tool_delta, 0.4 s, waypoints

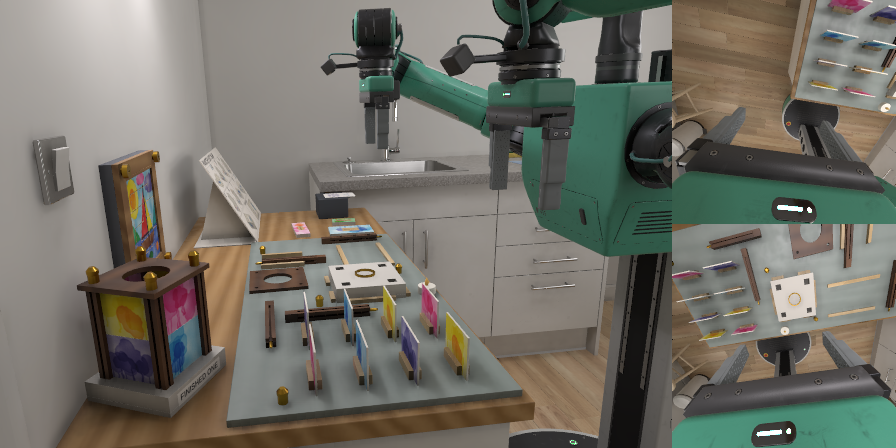R 78 82 990, 0 100 0, -12 0 99, 110. L 213 108 563, 0 100 0, -12 0 99, 110. Base. Camera 1225, -1 25 97, 100 3 0

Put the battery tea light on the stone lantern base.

R493499526500499500460 L504500501500500500500
